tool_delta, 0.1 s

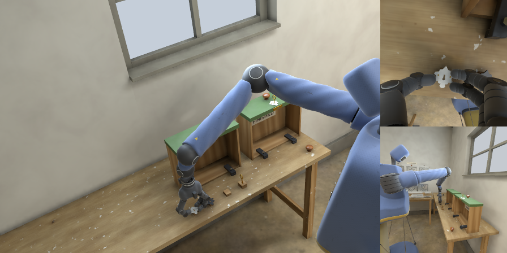R -167 1252 1120, 0 100 0, 85 0 53, 28, tips 0 -27 158, 15 23 160, -15 24 160. Base. Camera 1268, -8 57 82, 99 15 0

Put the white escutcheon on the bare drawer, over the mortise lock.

R500500497500500500496t500502499i500498500m500497500 B500500500
